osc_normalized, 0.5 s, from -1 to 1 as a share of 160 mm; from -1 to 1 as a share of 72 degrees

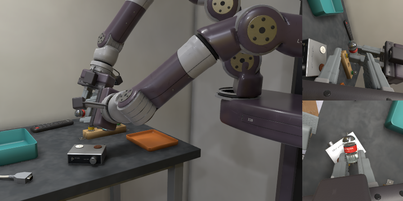R 391 -489 943, 44 4 -90, 37 -92 14, 21. L 426 -412 966, -6 -97 -25, -46 -20 87, 42. Camera 812 251 1160, -66 -72 -21, -74 68 1

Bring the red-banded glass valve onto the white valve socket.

[0.000, 0.000, 0.000, 0.000, 0.000, 0.000, 0.69, 0.013, -0.058, 0.011, -0.025, 0.049, 0.023, 0.11]
